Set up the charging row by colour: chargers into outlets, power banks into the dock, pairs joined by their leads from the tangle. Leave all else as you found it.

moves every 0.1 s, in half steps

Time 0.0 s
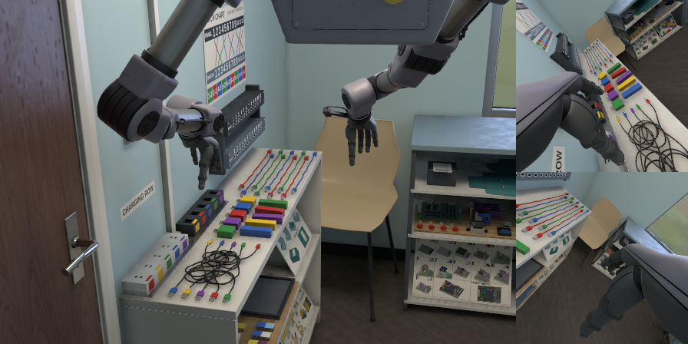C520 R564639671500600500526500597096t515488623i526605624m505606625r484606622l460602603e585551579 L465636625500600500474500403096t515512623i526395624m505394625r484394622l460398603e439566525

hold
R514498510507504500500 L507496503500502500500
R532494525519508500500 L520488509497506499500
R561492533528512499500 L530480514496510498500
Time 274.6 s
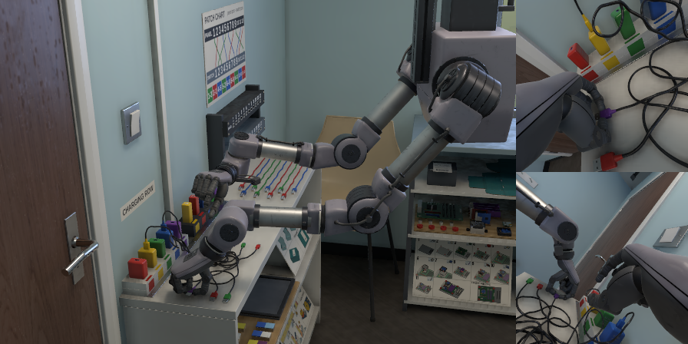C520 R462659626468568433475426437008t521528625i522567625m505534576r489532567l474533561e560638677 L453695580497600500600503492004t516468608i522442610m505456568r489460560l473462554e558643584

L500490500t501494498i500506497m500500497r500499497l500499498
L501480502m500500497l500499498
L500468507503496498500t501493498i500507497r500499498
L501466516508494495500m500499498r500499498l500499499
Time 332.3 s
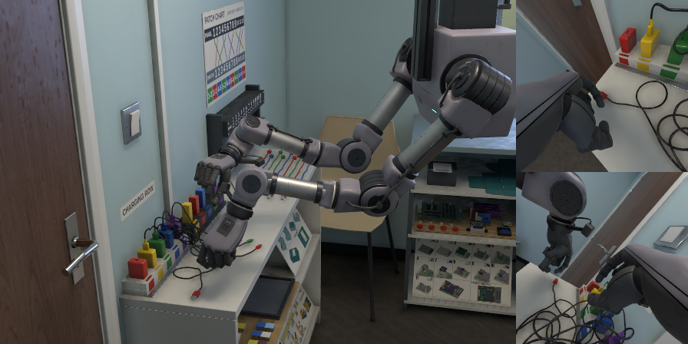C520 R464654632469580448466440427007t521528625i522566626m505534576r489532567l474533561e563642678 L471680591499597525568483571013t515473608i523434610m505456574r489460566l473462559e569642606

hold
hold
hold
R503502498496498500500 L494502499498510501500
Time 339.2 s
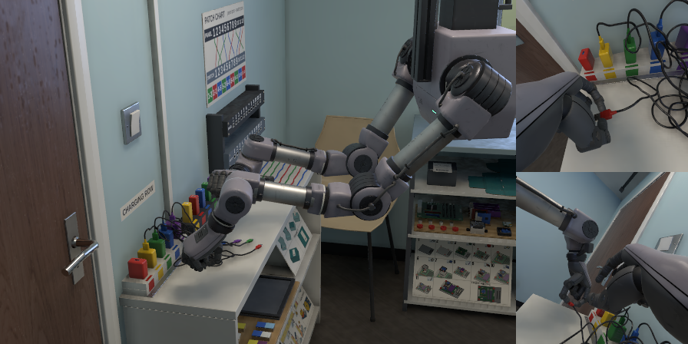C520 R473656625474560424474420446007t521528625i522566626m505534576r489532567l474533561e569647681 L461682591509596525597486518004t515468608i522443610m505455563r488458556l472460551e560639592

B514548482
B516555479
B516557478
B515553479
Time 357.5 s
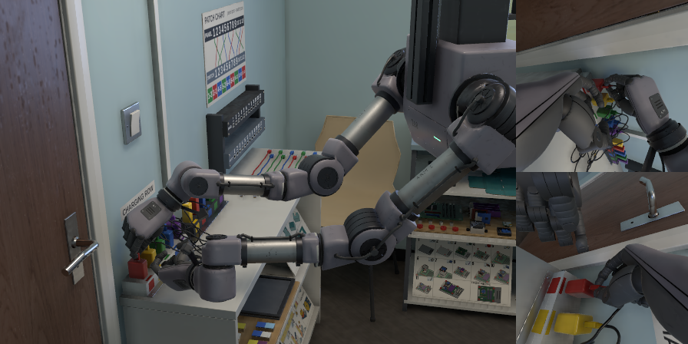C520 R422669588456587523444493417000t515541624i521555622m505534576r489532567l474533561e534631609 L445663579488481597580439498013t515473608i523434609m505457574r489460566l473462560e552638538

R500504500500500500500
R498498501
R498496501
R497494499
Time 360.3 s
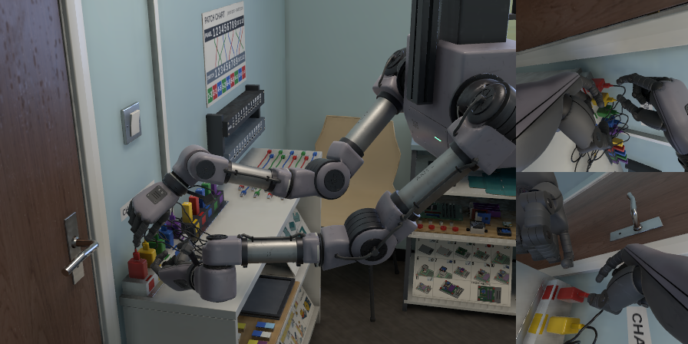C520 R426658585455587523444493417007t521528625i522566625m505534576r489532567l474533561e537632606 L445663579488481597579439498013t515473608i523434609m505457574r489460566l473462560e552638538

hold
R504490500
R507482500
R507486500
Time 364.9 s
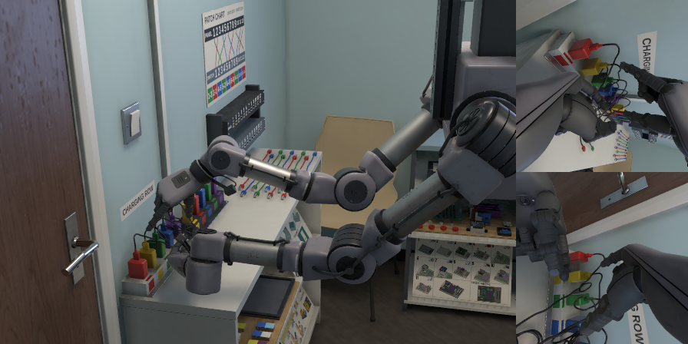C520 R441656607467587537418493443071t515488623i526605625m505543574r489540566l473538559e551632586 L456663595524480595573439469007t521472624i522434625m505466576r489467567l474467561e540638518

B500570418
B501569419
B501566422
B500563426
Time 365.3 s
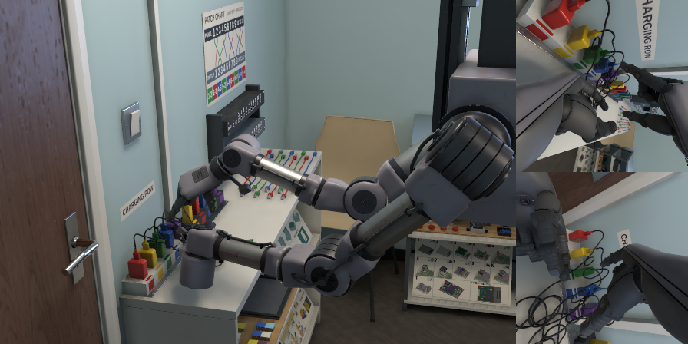C520 R454656617476587544407493463071t515488623i526605625m505543574r489540566l473538559e555632571 L465663602546480587564439453007t521472624i522434625m505466576r489467567l474467561e529638507

B499557434
B499551440
B500542450
B500534459
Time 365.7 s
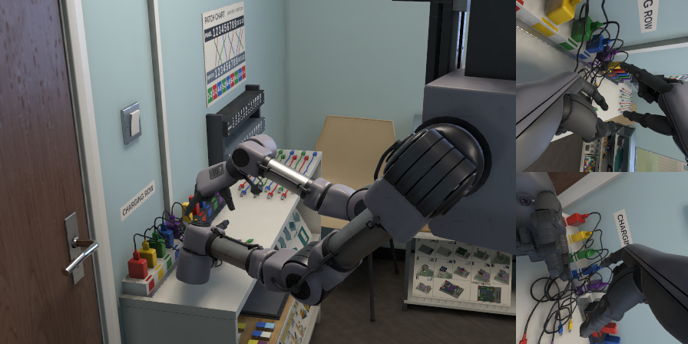C520 R465656622484587547402493481071t515488623i526605625m505543574r489540566l473538559e557632559 L473663605560481577555439442007t521472624i522434625m505466576r489467567l474467561e519638502

R500498504 B499526470
B499517480
hold
hold
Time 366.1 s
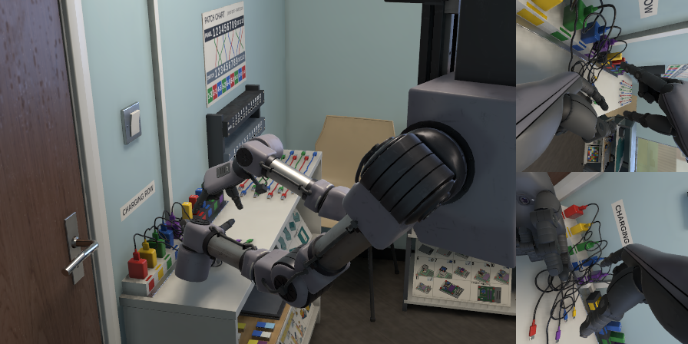C520 R469656624488587548401493487071t515488623i526605625m505543574r489540566l473538559e556632555 L476663606565481573551439439007t521472624i522434625m505466576r489467567l474467561e515638500

hold
hold
hold
hold
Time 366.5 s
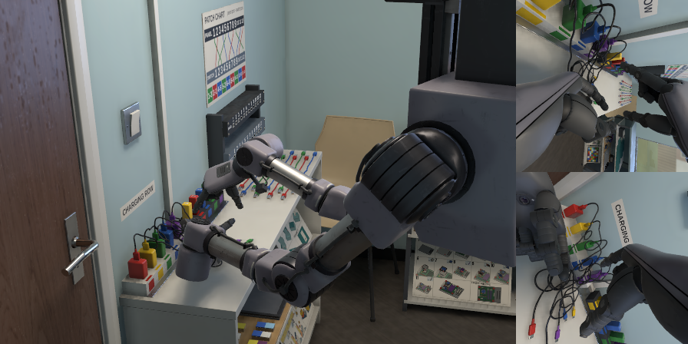C520 R469656624488587548401493487071t515488623i526605625m505543574r489540566l473538559e556632555 L476663607565481573551439439007t521472624i522434625m505466576r489467567l474467561e516638500

hold
R504504502497506499500t500501500i499495501 L500498496504502510500
R507510503494510501500t500504501i499492501 L497494488508504521500
R508514505492514503500t500507501i499490501 L495494484511506529500
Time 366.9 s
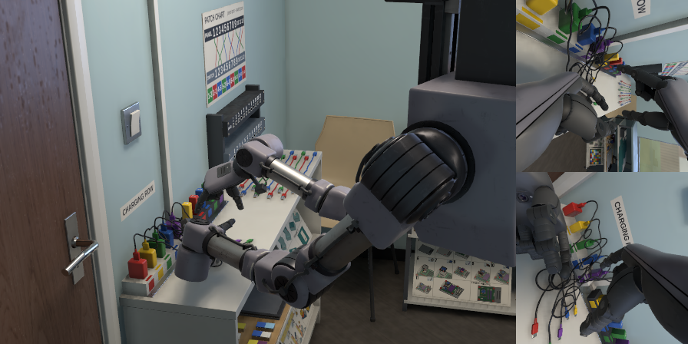C520 R469656625489588547401493491067t515490623i525599626m505543574r489540566l473538559e557632555 L476662606567483572554445437007t521472624i522434625m505466576r489467567l474467561e516639499

R509514506491516501500t500510501i499490500 L496494482511506533500
R510514508491520501500t500511500i499490495 L496492482513506536500
R511516507490522504500t500510497i499489491 L496492482513506536500
R511520507490522504500t500510491i499490487 L496492482513506536500
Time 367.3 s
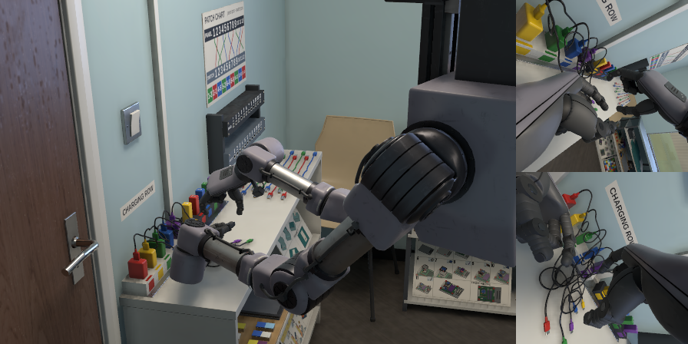C520 R472660626494590542401491505046t515503624i524584621m505543574r489540566l473538559e557633555 L475661602573495568563466430007t521472624i522434625m505466576r489467567l474467561e515641497

R511518507489520502500t500510488i499491489 L496494482512506535500
R513516509490522504500t500510487i499491493 L496494482513506536500
R511516507490522504500t500510492i499491497 L496494482513506536500
R511518507490522504500t500510496i499490499 L497494481511506536500
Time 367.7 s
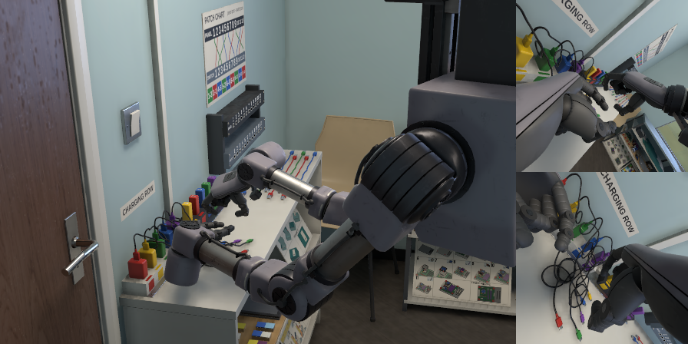C520 R474664627498593536403490521027t515516609i523572610m505543574r489540566l473538559e558634555 L474661598575509565566490425007t521472624i522434625m505466576r489467567l474467561e514642494

R510516508490520504500t500510499i499495500 L496496482511506536500
R510516508490520504500t500510500i499495500 L496496482513506536500
R509516506490522504500t501502499i500497498 L496494482513506536500
R510518505490522504500t501511495i499486493m500500498r500500498l500500498 L496496482512504535500
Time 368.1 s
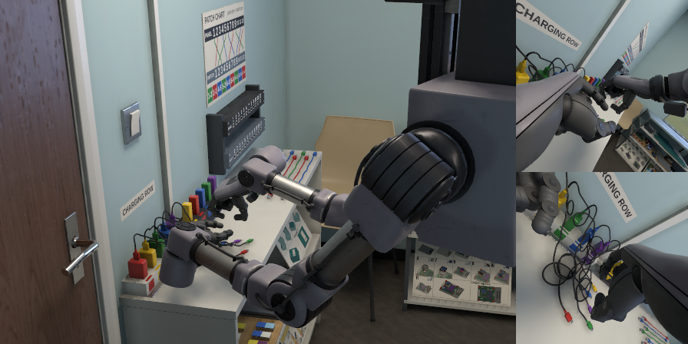C520 R476667629501596529408489537012t516527608i522565609m505543574r489540566l473538559e559634556 L473660594574524563562514423007t521472624i522434625m505466576r489467567l474467561e513643491

R511518507490520504500t500496500i500499501m500500501r500499500l500500501 L496496482512504535500
R513516509492522505500t499498502m500500501r500500501l500500501 L497496483513506536500
R510516508492522505500t500498501i500503502m500500501r500500501l500500501 L495494484513506536500
R509516506490520504500t501514495i499488493m500500497r500501498l500500498 L494496483512504535500
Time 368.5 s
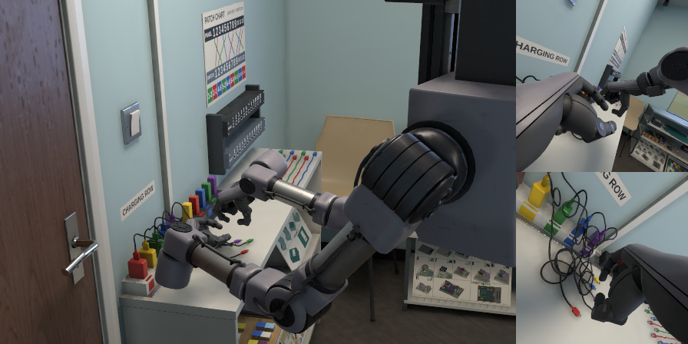C520 R479671630501597522415489552011t516527608i522562609m505543574r489540566l473538560e560635556 L472660590568537564552537423007t521472624i522434625m505466576r489467567l474467561e513644488

R511516507490520504500t500502500i500501500m500500499r500499500l500500499 L494496483512504535500
R513518509490522504500m500500501r500500501l500500501 L497496483512504535500
R513520509489522505500l500500501 L495494484513504536500
R511516507490522504500 L495494484513504536500
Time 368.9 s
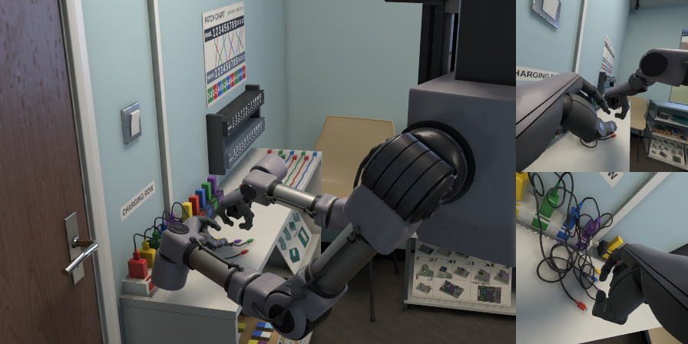C520 R481675631501599514424491565008t516530608i522563609m505543574r489540566l473537560e561635558 L471659587558548566538556426007t521472624i522434625m505466576r489467567l474467561e512646485

R511516507490522504500 L494494483513504536500
R511518507490522504500 L494496483513504536500
R511518510490522504500 L495496484512502535500
R512520511493522504500 L494494487512502535500
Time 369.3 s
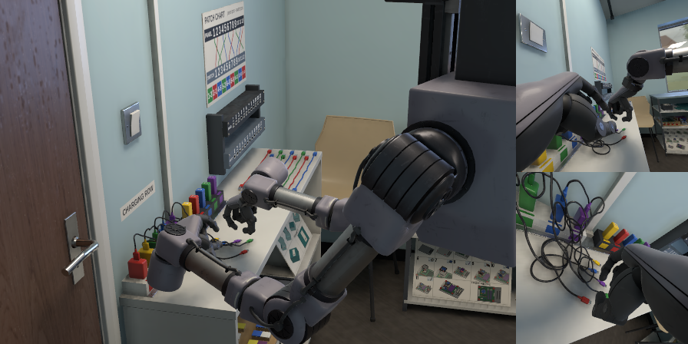C520 R484679633500600507436495577009t515529608i522563609m505543574r489540566l473538560e561635559 L469658583546555570519570431007t521472624i522434625m505466576r489467567l474467561e512647482

R513522509493520504500 L494492487513504536500
R511530507493518504500 L495492484513504536500
R509532506495518503500 L495492484512502535500
R506536506 L495494489511502529500
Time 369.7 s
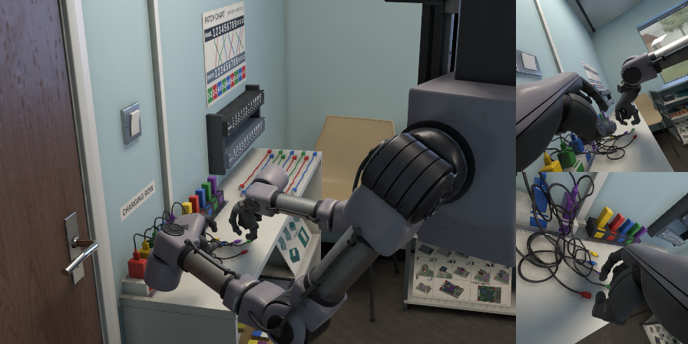C520 R486684634498600503448497585009t515529608i522563609m505543574r489540566l473538560e562636560 L467657580532559574498579438007t521472624i522434625m505466576r489467567l474467561e511648479

R503534501498504501500 L496496490509502525500
R500520500
hold
hold
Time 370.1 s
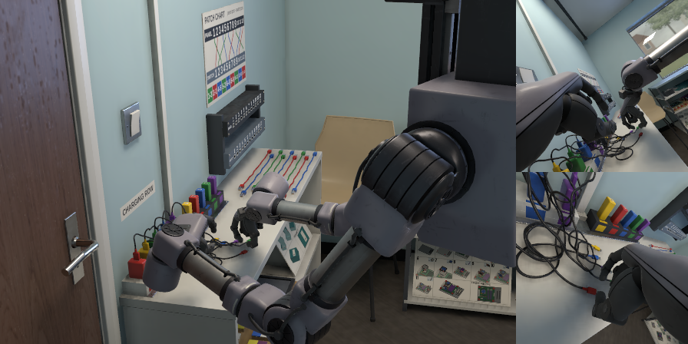C520 R486689634498600502449497586009t515529608i522563609m505543574r489540566l473538560e562636561 L467656579526559576489580441007t521472624i522434625m505466576r489467567l474467561e511648478

hold
L500498500
R502504499
R502516499500498500500
R500528500499496498500
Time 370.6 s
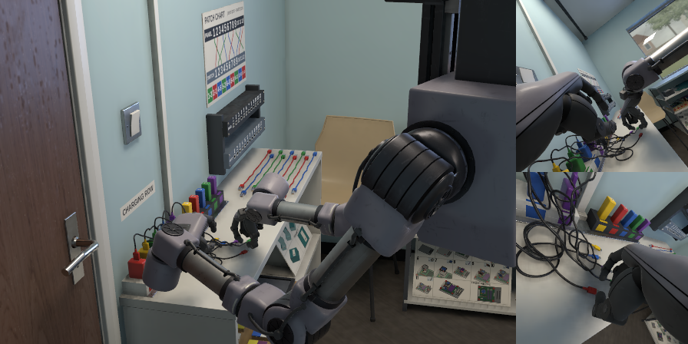C520 R486690634498600502449497586009t515529608i522563609m505543574r489540566l473538560e562636561 L467656579526559576489580441007t521472624i522434625m505466576r489467567l474467561e511648478

R500528500
R500520500500498500500 L500500500501500502500
R500516500
R500512500
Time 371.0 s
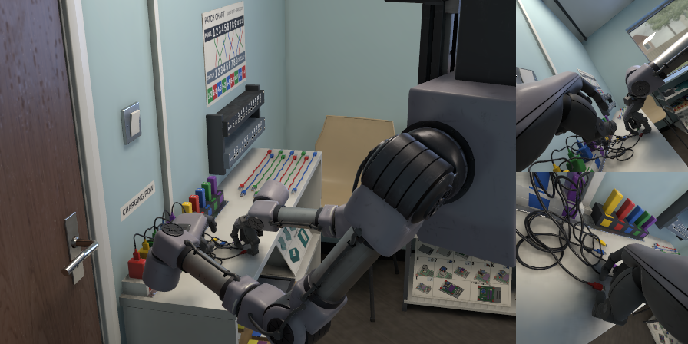C520 R486695634498600502447498585009t515529608i522563609m505543574r489540566l473538560e562635562 L467656579525559576488580442007t521472624i522434625m505466576r489467567l474467561e511648478

hold
hold
Ri500501501
hold
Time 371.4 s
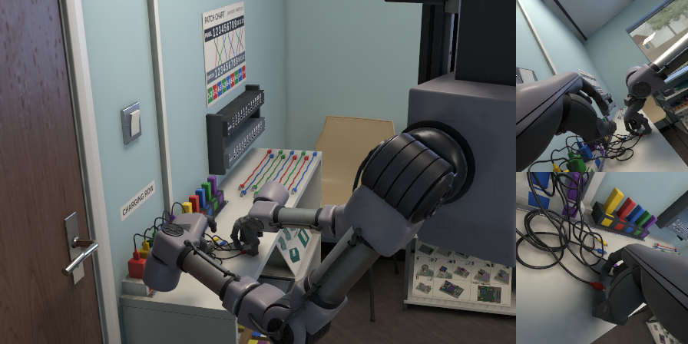C520 R486695635498600502447498585009t516529608i522563609m505543574r489540566l473538560e562635563 L467656579525559576488580442007t521472624i522434625m505466576r489467567l474467561e511648478

hold
Rt500502501i500499500
Rt500505501i500495500
hold
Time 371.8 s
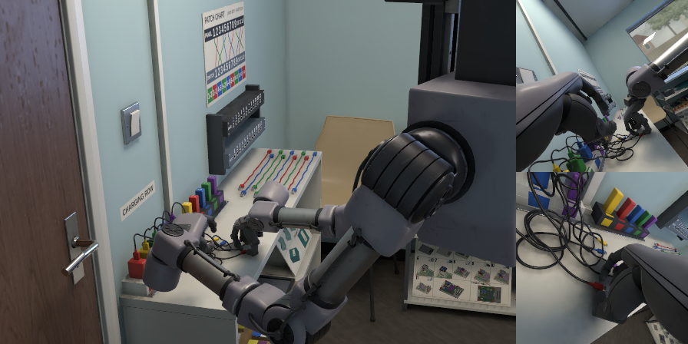C520 R486695635498600502447498585007t516531608i522562610m505543574r489540566l473538560e562635563 L467656579525559576488580442007t521472624i522434625m505466576r489467567l474467561e511648478

Rt500503500i500495500 L500500500
Rt500502500i500495500
Rt500502500i500495500
Rt500498500i500499500
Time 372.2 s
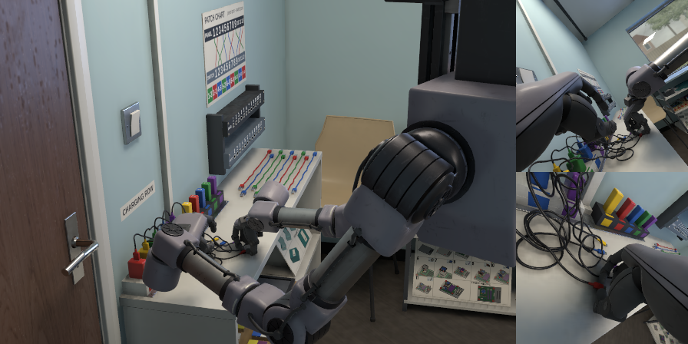C520 R486695635498600502447497585001t516534608i522557610m505543574r489540566l473538560e562635563 L466656579525559576488580442007t521472624i522434625m505466576r489467567l474467561e511648478

Rt500502499i500497498m500500499r500500499l500500499
Rt501504498i500495497m500500497r500500497l500500497
hold
Rm500500497r500500497l500500497
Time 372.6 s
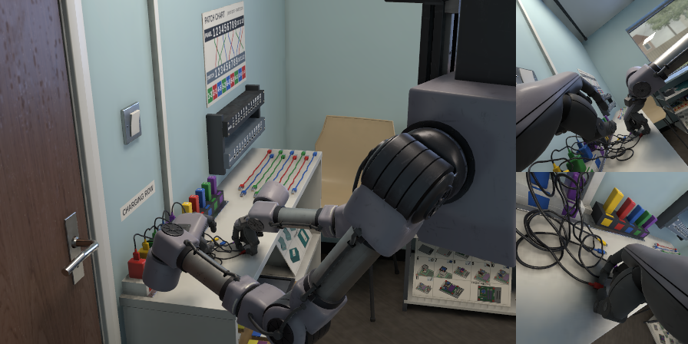C520 R486695635498600502447498585000t516535608i522556609m505544573r489540564l473538558e562635563 L466656579525559576488580442007t521472624i522434625m505466576r489467567l474467561e511648478

Rm500500497r500500497l500500498
Rm500500497r500500497l500500498
Rm500500497r500500497l500500498 L501502502
R501492497 L507504512
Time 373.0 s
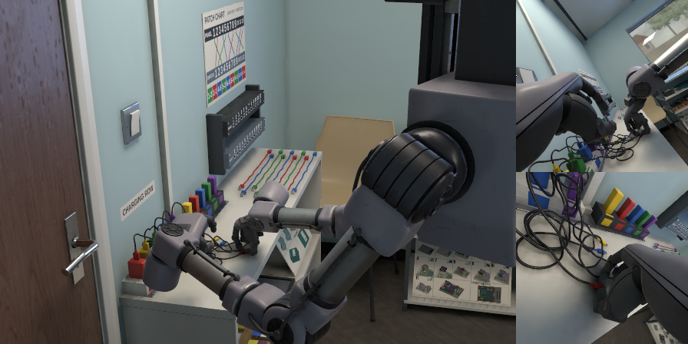C520 R486695635498600502447498585000t516535608i522556609m505544568r489540560l473538554e562635563 L467656579525559576488580442007t521472624i522434625m505466576r489467567l474467561e511648478

R501480497m500500497r500501498l500501498 L515508524
R502468496497502502500 L521512534
R504462495492506503500 L524512542
R506462487483512503500m500501498r500501499l500501499 L527512547
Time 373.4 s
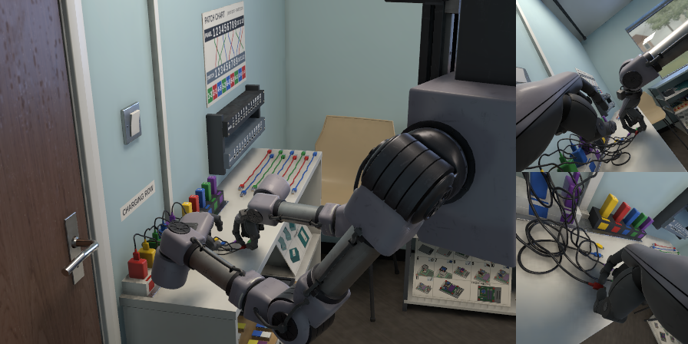C520 R487690633497600499449499586000t516535608i522556609m505544566r488541558l473538553e563636561 L470658586526559576488580442007t521472624i522434625m505466576r489467567l474467561e514647484

R508466476474516507500 L531514549
R510468468469516510500 L532516551
R510468460466514510500 L533514548
R507466455465512508500 L529512543
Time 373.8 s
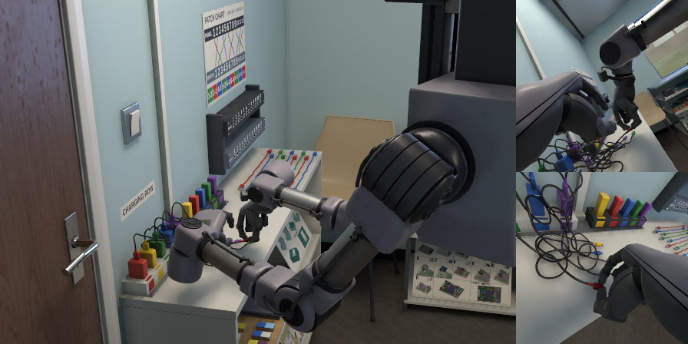C520 R488683626490597479459515590001t516535608i522556609m505545564r488542558l472539552e564638560 L477661597526559576489580442007t521472624i522434625m505466576r489467567l474467561e517645491

R506464454465508508500 L526510538500500500500
R506464454468506509500 L523510533
R506470461473504505500 L519508526
R504482476483502503500 L511504514
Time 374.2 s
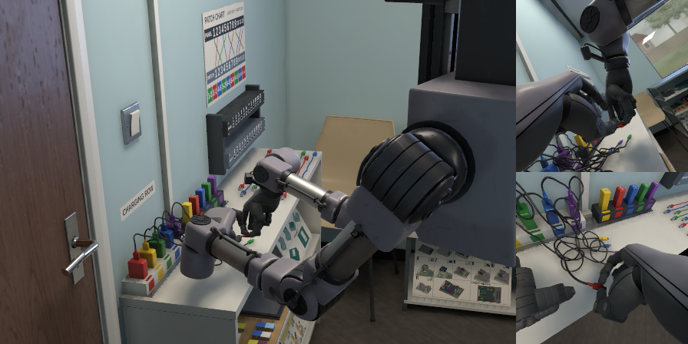C520 R489675616483589459462533586001t516535608i522556609m505545564r488542558l472539552e565639559 L482663604526559576489580442007t521472624i522434625m505466576r489467567l474467561e519643496

hold
hold
L500500500
hold
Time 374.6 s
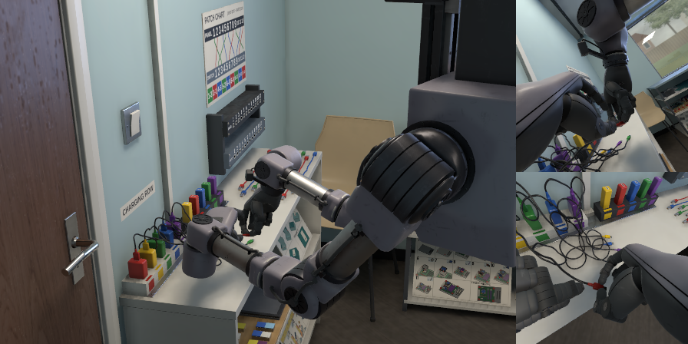C520 R490674615482588456462535586001t516535608i522556609m505545564r488542558l472539552e565639559 L482664604526559576489580442007t521472624i522434625m505466576r489467567l474467561e520643497

hold
hold
R500500500498498501500 L501502502
R501494502497496507500 L508510516504502500500
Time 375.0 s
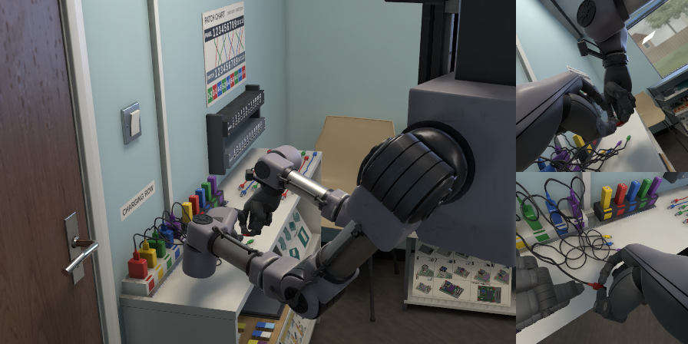C520 R489674615482588456461535585001t516535608i522556609m505545564r488542558l472539552e565639559 L483664604526559576488580442007t521472624i522434625m505466576r489467567l474467561e520643497

R505490504497496511500 L515516531507502500500
R505492504 L512512526
hold
R499500498498500501500
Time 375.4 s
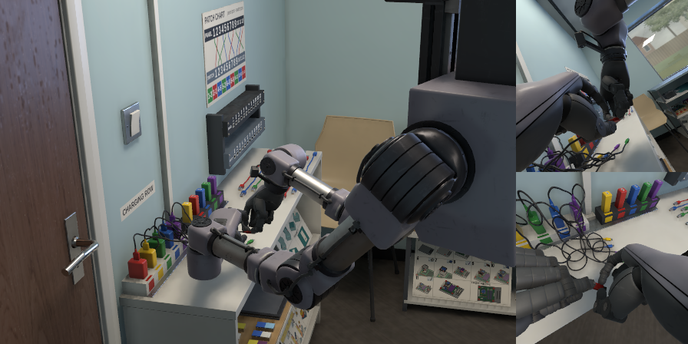C520 R490673615479586454458534584001t516535608i522556609m505545564r488542558l472539552e567640560 L485666609526557578488582444007t521472624i522434625m505466576r489467567l474467561e518640500

hold
hold
hold
hold
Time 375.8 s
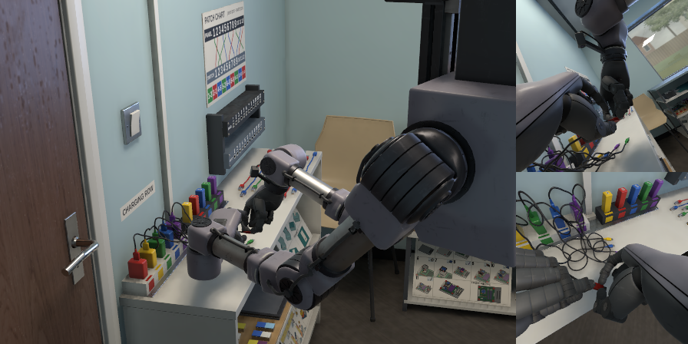C520 R490673615478586454458534584001t516535608i522556609m505545564r488542558l472539552e567640560 L485666609526557578488582444007t521472624i522434625m505466576r489467567l474467561e518640500

hold
L507510515
L510520527
L508518528
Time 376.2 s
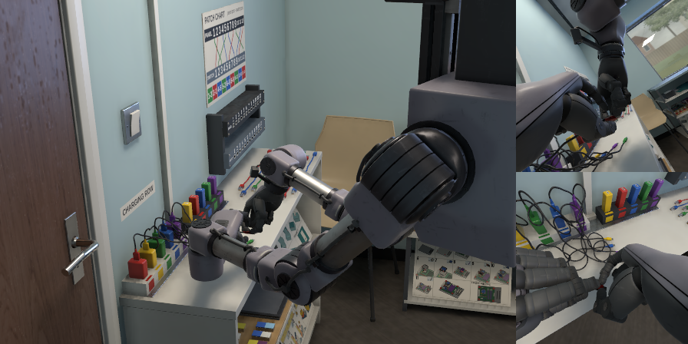C520 R490673615478586454458534584001t516535608i522556609m505545564r488542558l472539552e567640560 L486668611526557578488582444007t521472624i522434625m505466576r489467567l474467561e516637502

L504512518
hold
L501502502
hold
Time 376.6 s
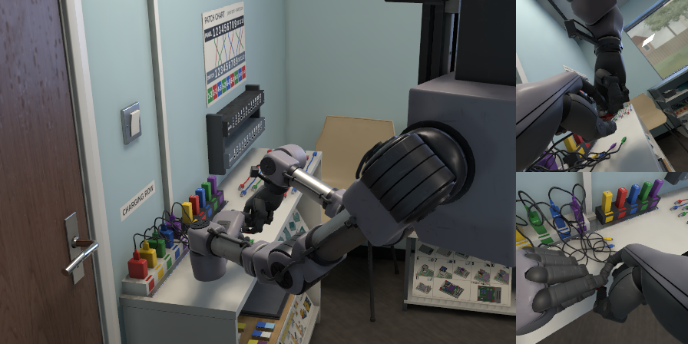C520 R490673615478586454458534584000t516535608i522556609m505545564r488542558l472539552e567640560 L486670614526557578488582444007t521472624i522434625m505466576r489467567l474467561e514634504

hold
hold
Lt499492500i499509500
Lt500486499i498523491
Li498522491
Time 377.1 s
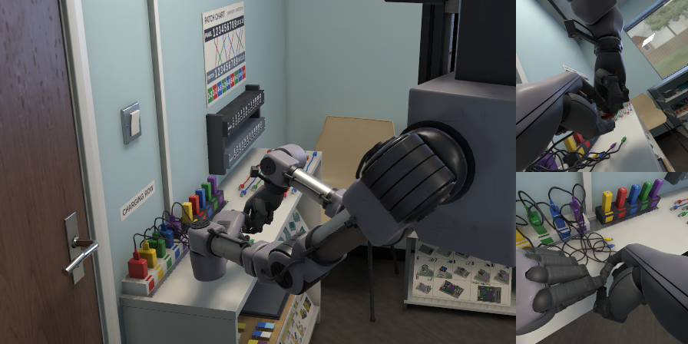C520 R490673615478586454458535584000t516535608i522556609m505545564r488542558l472539552e567640560 L486670614526557578488582444000t521465624i521444624m505466576r489467567l474467561e514634504

hold
Lt501487497i498518488
Lt502479494i498520486
Lt503472490i498520486
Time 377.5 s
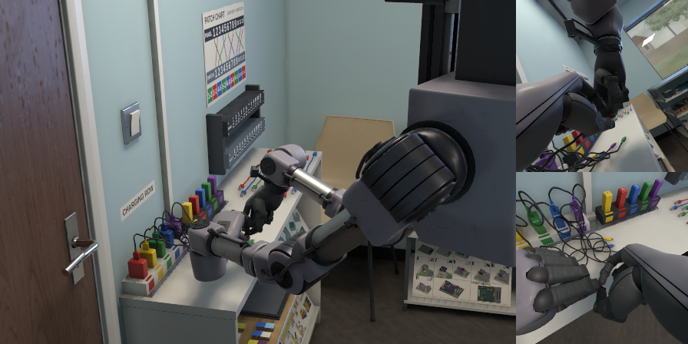C520 R490673615478586454458534584000t516535608i522555609m505545564r488542558l472539552e567640560 L486670614526557578488582444000t520466626i521452619m505466576r489467567l474467561e514634504

Lt504465486i498520486
Lt505460480
Lt506456475i499520486
hold
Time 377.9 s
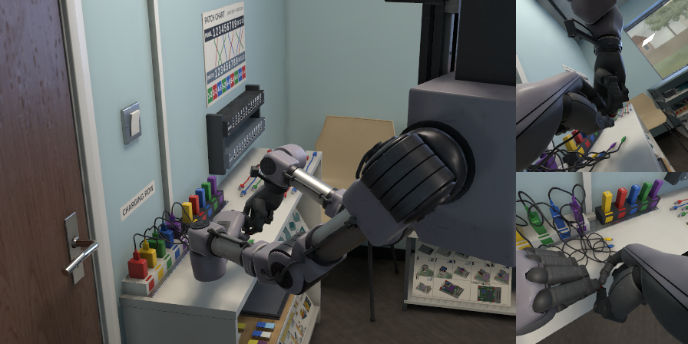C520 R490673615478586454458534584000t516535608i522555609m505545564r488542558l472539552e567640560 L486670614526557578488582444000t520463625i521450620m505466576r489467567l474467561e514634504

hold
hold
hold
hold
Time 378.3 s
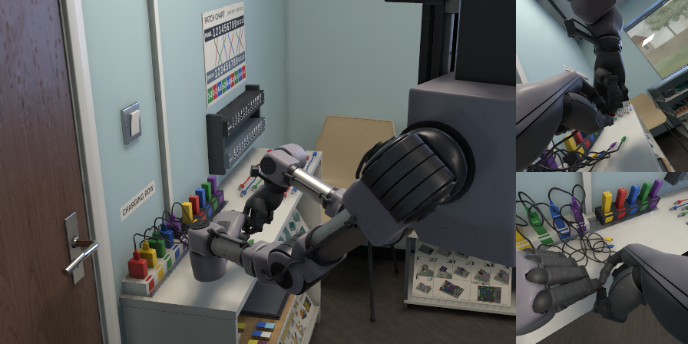C520 R490672615478586454458534584000t516534608i522555609m505545564r488542558l472539552e567640560 L486670614526557578488582444000t520462625i521448620m505466576r489467567l474467561e514634504

Rt500502499i500498499 Lt501493497
Rt500500501i500499500 Lt502490495
Rt500499500i500501500 Lt503486494i499521486
Lt504476491i499515489
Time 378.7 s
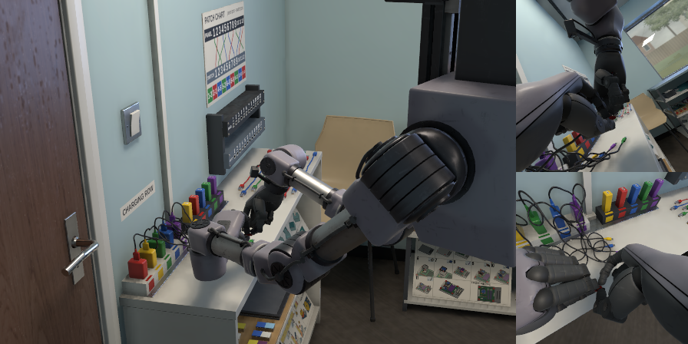C520 R490673615478586454458535584001t516534609i522555609m505545564r488542558l472539552e567640560 L486669614526557578488582444000t520468625i520454618m505466576r489467567l474467561e514634504

Rt500498499i500502500 Lt505466487i499514491
Rt500497500i500505500m500499503r500499502l500499502 Lt505461484i499513491
Rt500495500i501507500m500499506r500499505l500499504
Rm500499507r500499506l500499505
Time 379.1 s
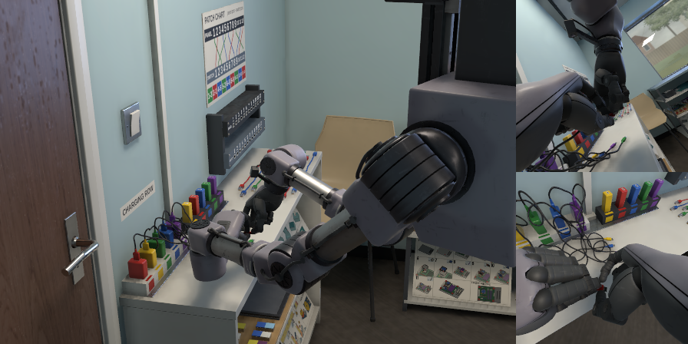C520 R490673615478586454458534584008t516530608i522561609m505543568r489541561l473538555e567640560 L486670614526557578488582444000t521462625i521448620m505466576r489467567l474467561e514634504

Rt500498500m500500506r500499505l500499505 Lt504468485
Rm500500504r500499503 Lt503469485
Rl500500502 Li499518489
Rr500500501 Li499517490
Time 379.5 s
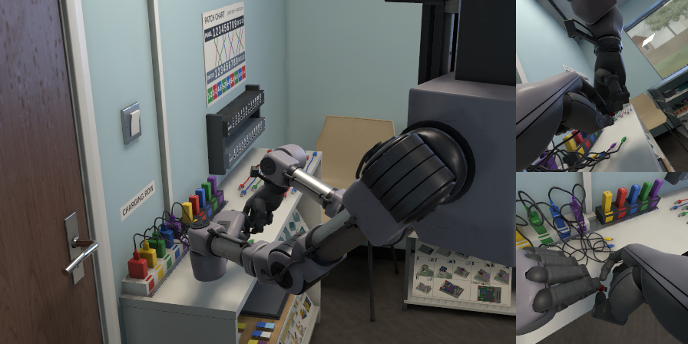C520 R490673615478586454458534584009t516529608i522563609m505543573r489540565l473538559e567640560 L486670614526557578488582444000t521462625i521448620m505466576r489467567l474467561e514634504

R503500501m500500501r500500501 Li499516490
R507500503
R513496509
R520492513
